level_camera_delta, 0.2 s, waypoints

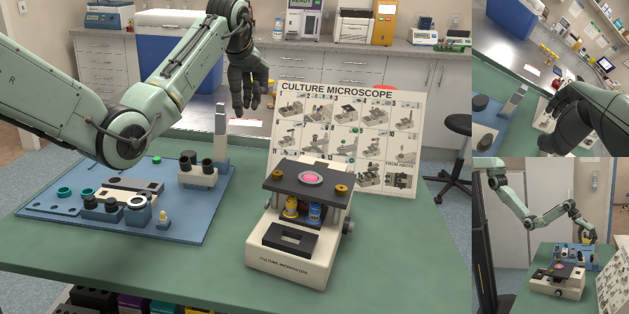R 32 312 905, 5 100 -3, 43 1 90, 47, tips 20 22 149, 30 88 150, 8 88 150, -13 48 79. Camera 561, 1 45 89, 100 -3 0

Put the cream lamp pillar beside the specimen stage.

R450500570503477505497t500502500i500499500m500498500r500500500
